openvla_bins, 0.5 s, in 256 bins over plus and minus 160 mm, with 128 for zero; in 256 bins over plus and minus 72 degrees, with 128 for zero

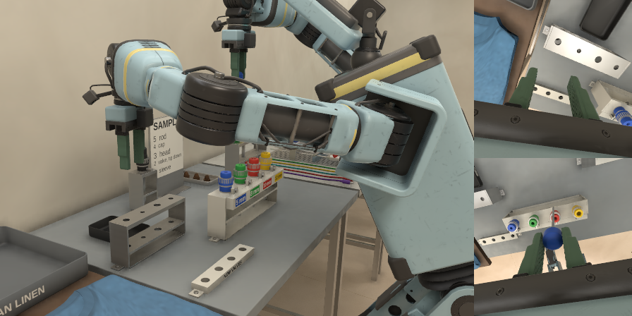R 4 -233 1263, -2 97 26, 48 -22 85, 26. L -223 5 959, -2 97 25, 32 -23 92, 44. Base. Camera 501, 2 -97 -26

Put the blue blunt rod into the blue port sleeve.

111 158 39 128 128 128 45 128 128 128 128 128 128 102 128 128 128
